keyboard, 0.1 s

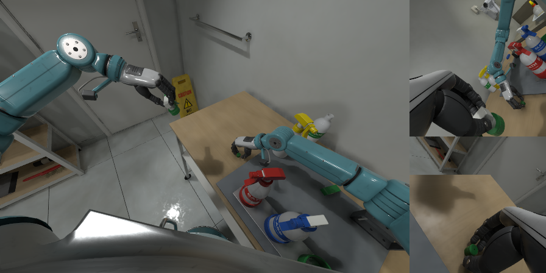R 163 557 334, 0 100 0, -76 0 65, 21, tips 15 28 125, 21 66 125, 4 63 125. L -120 274 356, 40 91 14, -92 39 10, 13, tips 14 -30 124, 20 -59 124, 4 -56 126. Base. Camera 1396, 0 78 62, 100 0 0

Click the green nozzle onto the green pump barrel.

R> x8 thumb 0 1 0 index 0 -1 0 middle 0 -2 0 L> x13
